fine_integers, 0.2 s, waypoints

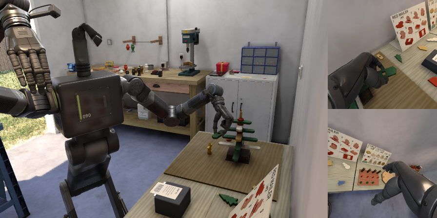R 439 -262 603, 0 0 -100, 100 0 0, 96, tips 15 -12 123, 21 106 124, 4 106 125, -13 107 122, -28 104 102. L 361 491 215, 6 -43 -90, -99 -13 0, 14, tips 15 -26 124, 15 -64 125, 7 -45 64, -10 -42 58, -22 -42 52. Base. Camera 1117 -381 739, -77 55 -33, 60 80 -4
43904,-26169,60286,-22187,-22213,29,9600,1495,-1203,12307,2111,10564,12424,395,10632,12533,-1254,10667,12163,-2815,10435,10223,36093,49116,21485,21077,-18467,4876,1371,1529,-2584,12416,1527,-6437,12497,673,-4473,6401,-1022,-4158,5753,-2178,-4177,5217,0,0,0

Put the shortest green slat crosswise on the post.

43902,-26175,60288,-22191,-22214,35,9600,1492,-1200,12307,2112,10562,12425,393,10631,12533,-1256,10666,12164,-2816,10434,10224,36241,52866,25773,22377,-17152,5182,0,1628,-3282,12225,1615,-5781,12321,672,-4475,6391,-1044,-4160,5757,-2146,-4178,5202,2,-3,-1
